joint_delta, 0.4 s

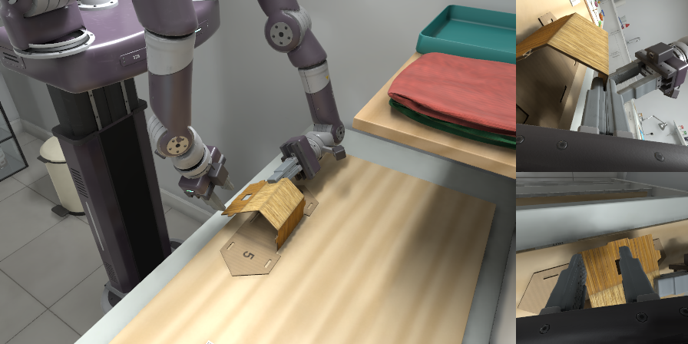R joints -4 36 70 83 123 30 -131, 312 -76 88, 10 43 -90, -19 89 41, 40. L joints 9 94 47 20 -107 -90 -103, 385 26 89, -11 -99 -9, -53 -2 85, 2. Torso joints 886. Base. Camera 715 -572 646, -42 67 -61, 84 53 0

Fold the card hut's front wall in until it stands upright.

R368576440476589490640500 L500499500500500502500498 B500500500
